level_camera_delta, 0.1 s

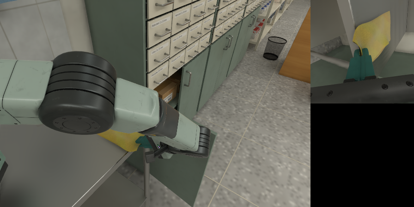R -35 532 444, -67 58 47, -47 -82 33, 3. Camera 1407, 1 63 77, 100 -2 0

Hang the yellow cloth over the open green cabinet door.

R501498500500500500502
